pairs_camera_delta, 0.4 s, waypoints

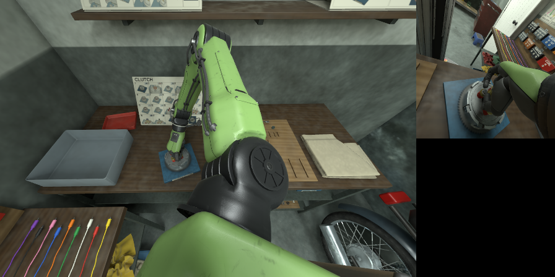R -139 82 694, 0 61 79, -39 73 -56, 3, tips 13 34 106, 24 59 108, 7 44 70, -10 42 62. Base. Head -66 52. Camera 693, 0 -61 -79

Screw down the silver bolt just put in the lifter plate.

position x=-1 y=+0 z=-1 rotation rx=-0.1 ry=+0.0 rz=+0.0 grip=-2 thumb thumb_x=-1 thumb_y=+6 thumb_z=-1 index index_x=+1 index_y=-8 index_z=-2 middle middle_x=+0 middle_y=+0 middle_z=-1 ring ring_x=+0 ring_y=+0 ring_z=+0 | base forward=+0 left=+0 turn_left=+0.0
